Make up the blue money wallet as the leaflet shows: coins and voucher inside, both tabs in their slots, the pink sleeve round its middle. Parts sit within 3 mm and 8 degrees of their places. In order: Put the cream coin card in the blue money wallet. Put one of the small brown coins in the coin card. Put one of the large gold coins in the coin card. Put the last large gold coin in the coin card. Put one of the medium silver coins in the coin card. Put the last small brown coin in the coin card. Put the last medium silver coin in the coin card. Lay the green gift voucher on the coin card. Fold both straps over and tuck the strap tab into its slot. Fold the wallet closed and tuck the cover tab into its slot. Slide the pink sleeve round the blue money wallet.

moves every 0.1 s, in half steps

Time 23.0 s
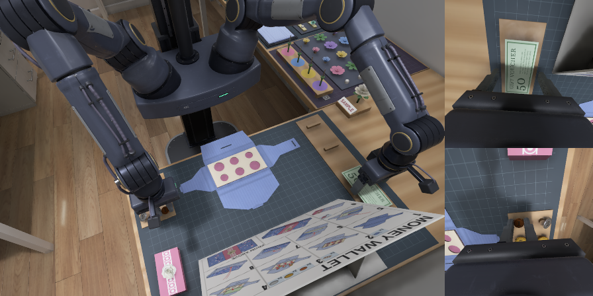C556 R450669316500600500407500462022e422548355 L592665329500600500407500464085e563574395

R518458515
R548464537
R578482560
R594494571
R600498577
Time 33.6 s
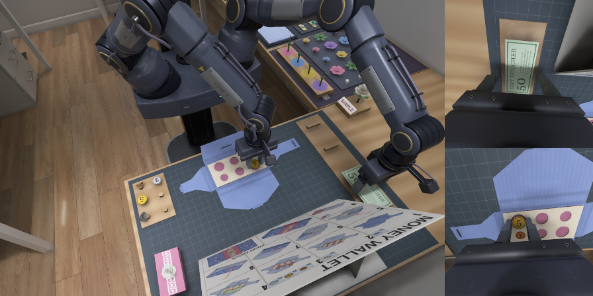C556 R515669352500600500407500462030e466552370 L592665329500600500407500464085e563574395

R497504500
R497508500
hold
hold
R498498501
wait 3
R500498500
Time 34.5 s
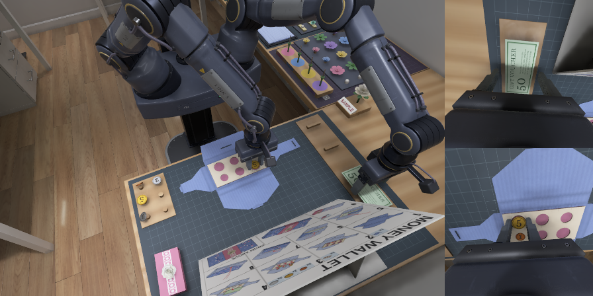C556 R515671352500600500407500462030e467553370 L592665329500600500407500464085e563574395

hold
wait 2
R498500501500500500510
R498500501500500500505
hold
hold
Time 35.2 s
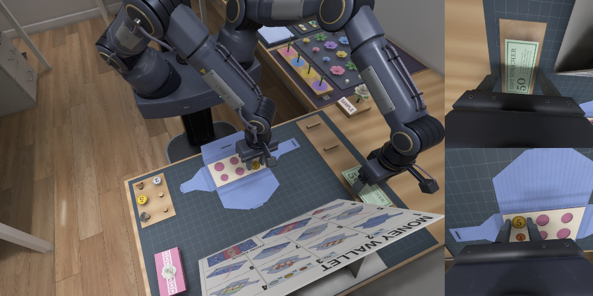C556 R516671352500600500407500462040e467553370 L592665329500600500407500464085e563574395

R497498502
hold
hold
hold
R490472497500500500507
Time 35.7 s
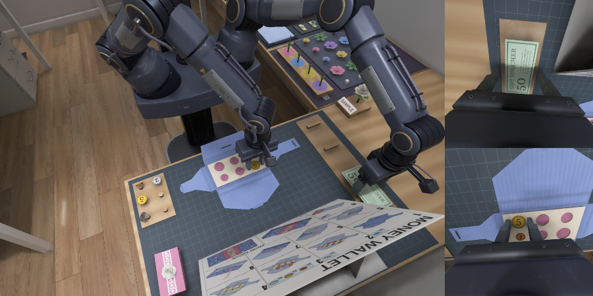C556 R515670352499600500407499462035e467553370 L592666329500600500407500464085e563574395

R475448493
R436454481
R395478469
R375490461
R368494458
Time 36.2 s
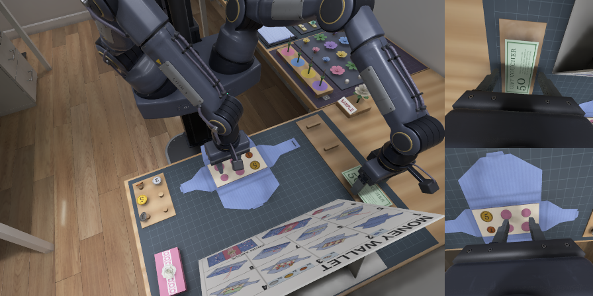C556 R492662345500600500407500462042e451543368 L592665329500600500407500464085e563574395

R368496458
R368498458
R366498459500500500500
R369496460
R368496458
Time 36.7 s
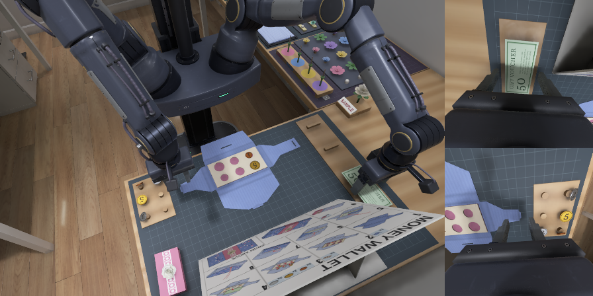C556 R456661333500600500407500462042e426539365 L592665329500600500407500464085e563574395

R371496458
R384500464
R405508469
R437522480
R477530494
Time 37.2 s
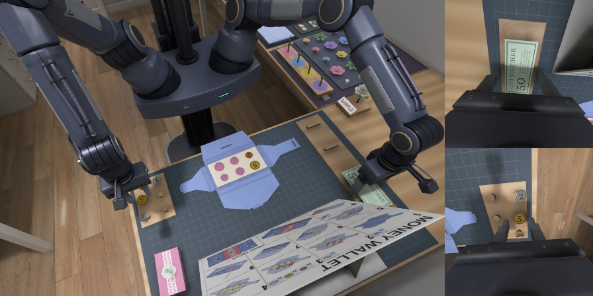C556 R431665325500600500407500462042e410540364 L592665329500600500407500464085e563574395

R496520501
R498506501
hold
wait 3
R501500502
R504500502
